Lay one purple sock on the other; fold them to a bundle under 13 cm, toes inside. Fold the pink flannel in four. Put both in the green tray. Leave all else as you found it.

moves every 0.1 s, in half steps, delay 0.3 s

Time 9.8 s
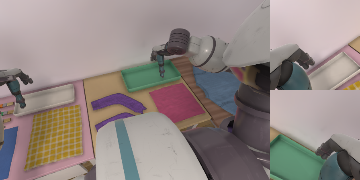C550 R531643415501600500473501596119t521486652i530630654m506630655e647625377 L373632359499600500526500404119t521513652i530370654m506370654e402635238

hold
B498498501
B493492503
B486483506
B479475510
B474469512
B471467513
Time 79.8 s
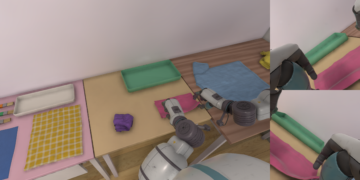C550 R589676378485592537455460580020t521530654i522586655m508554593e718597347 L542671358488591539517541410020t521470654i523414655m509446593e477674236

R486482498495468491500 L457478489489536504500t500511500i499489500
R482486501495468491500 L451488493491536505500t500511500i500489500
R479490502493466492500 L447492495491538505500t500511500i500489500
R477492503493466492500 L446496497489538504500t500511500i500490500e390390491
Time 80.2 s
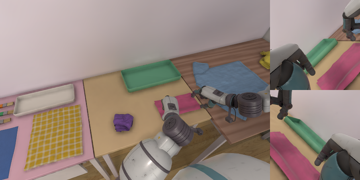C550 R587672377483593531438465570033t521521654i522596655m508554593e722591345 L538665354493593536495535407037t521481653i521402655m509446593e462666238

R476492504495468491500 L446496497490538502500t500511500i500490500e398386493
R476496504495468491500e483474527 L446498497490538502500t500511500i500490500e409386491
R476498504495468491500e479470532 L446500497489538504500t500512500i500491500e422392493
R477496507495468491500 L445496499489536504500t500511499i500490499e435394499
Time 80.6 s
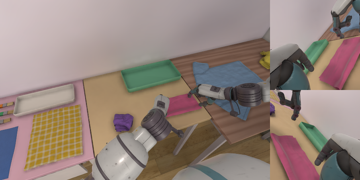C550 R583670377483596524421472555034t521520654i522596655m508554593e722586346 L528664353497595531469528409058t521495653i521388655m509446593e441648237

R477498507495468491500 L447498500490536502500t500509498i500491498
R476498509495468491500 L448498498490536502500
R475498506493468490500 L446498497489536504500
R475498506493468490500 L445500499489536504500
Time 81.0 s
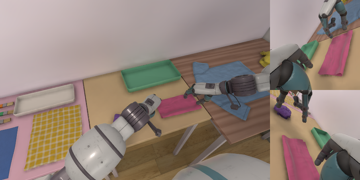C550 R578670377485597518409479536034t521520654i522596655m508554593e718580352 L518664352501597524446521418079t521510653i521375654m509446593e425627236

R475498506493468490500e444434556 L447500500489538504500
R475500506495468491500e436436554 L448498498489538504500
R475500506495468491500e429434553 L448498498489536504500
R475498506495470491500e421430552 L450498499489534504500
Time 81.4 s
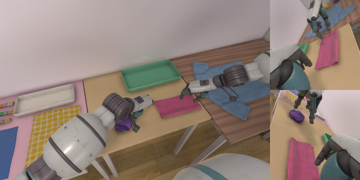C550 R573670379488599510402487513034t521520654i522596655m508554593e707568364 L506665351503599516424513436085t521514652i521370653m509446593e417609237

R477500507494472489500e426442545 L453500498489534504500
R477498507496472489500e440472534 L454498499489534504500
R477500503495470491500e463516523 L455500497489534504500
R479500502494472493500e483542514 L460500497491530505500
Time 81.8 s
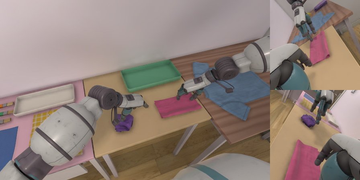C550 R568669380492600506401493492034t521520654i522596655m508554593e692555374 L497664350503600509410507456085t521514652i521370653m509446593e415605239

R482498505496476494500e483540512 L463498499494528504500
R485500504496480494500 L470500499494522504500
R484498501498484495500 L471500500494518504500
L481500498
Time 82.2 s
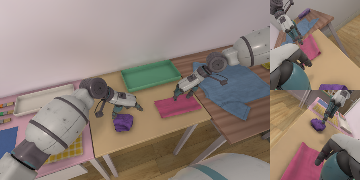C550 R564669380497600502404498473034t521520654i522596655m508554593e687560378 L488664349502600503403503476085t521514652i521370653m509446593e415605244

R496500500 L492502498497504501500
R500500500500500500500
hold
L500500500
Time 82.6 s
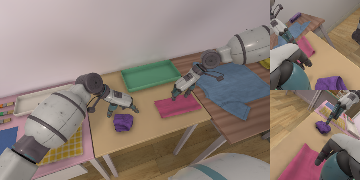C550 R562669381500600500406500466034t521520654i522596655m508554593e684561380 L484664349501600500401501485085t521514652i521370653m509446593e415605246

Li501500500
Li502500500m499500505
Li504500500m498496524
Li506499500m497469550
Li506499501m498441552
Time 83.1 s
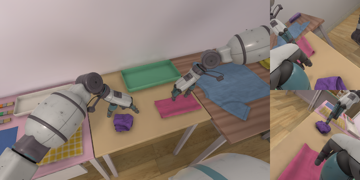C550 R562669381500600500406500466034t521520654i522596655m508554593e684561380 L484664348501600500401501485085t521514652i522371653m509446593e415605246

Lm499432533
Lm500460512
Lm500478501
Li501500500
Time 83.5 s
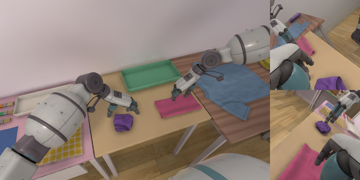C550 R562669381500600500406500466034t521520654i522596655m508554593e684561380 L484664348501600500401501485107t521514652i528370653m506404650e415605246

hold
hold
hold
hold
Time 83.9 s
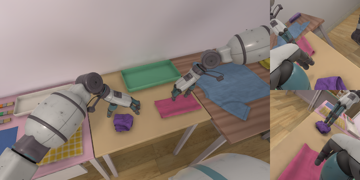C550 R562669381500600500406500466034t521520654i522596655m508554593e684561380 L484664348501600500401501485119t521514651i530370653m506371655e415605246

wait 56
R501516498500502500500 L496522500500504500500
R501534494500506500500e497526501 L491544500499508502500
R501546494498508499500e500542500 L492558498499508502500
R500546496498508499500e497536501 L496556500
R499540497e494522504 L498552499500502500500
R500534496e494514504 L500544500
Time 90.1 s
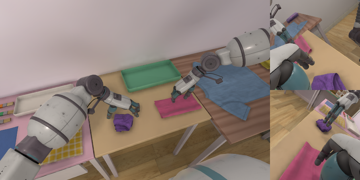C550 R562673380500600500405500468034t521520654i522596655m508554593e683563380 L483670348500600500401500488119t521514652i530370653m506370655e416607247

R499526497e497512503 L501534498
R500518500e497508501 L500524500
R500510500
hold
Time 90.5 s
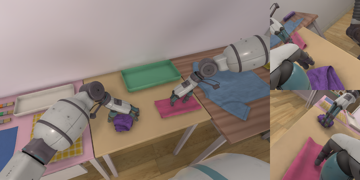C550 R562682379500600499404500471034t521520654i522596655m508554593e682570381 L483681348500600499401500490119t521514652i530370653m506370655e418611247

L500502500
hold
R502506501500502500500t501500499
Rt500505500i500498500
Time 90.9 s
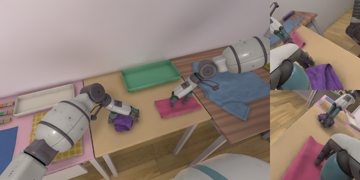C550 R562682379500600500404500471035t521520654i521596655m508554593e682570381 L483682348500600500401500490119t521514652i530370653m506370655e418612247

Rt500507500i500495500
Rt500505500
Rt500505500i500495500
Rt500505500i500494500
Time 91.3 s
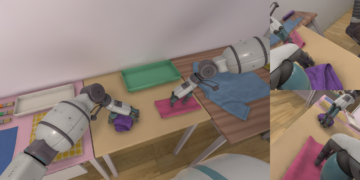C550 R562682379500600500404500472032t521522653i522595655m508554593e682570381 L483682348500600500401500490119t521514652i530370653m506370655e418612247

hold
Rt500505500i501494500
Rt500505500i501493500
Rt500505500i501493500
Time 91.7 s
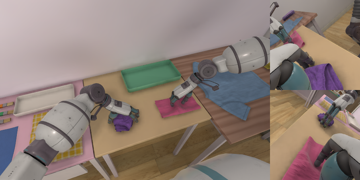C550 R562682379500600500404500472026t521526654i522591655m508554593e682570381 L483682348500600500401500490119t521514652i530370653m506370655e418612247

Rt501506500i501493500
Rt501506500i501493500
Rt500506500i501493500
Rt500506499i501492499
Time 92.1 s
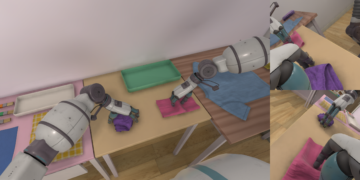C550 R562682379500600500404500472018t521531654i523585655m508554593e682570381 L483682348500600500401500490119t521514652i530370653m506370655e418612247

Rt500506499i501492499
Rt500506500i501493500
Rt500504500
Rt500504500i501494500
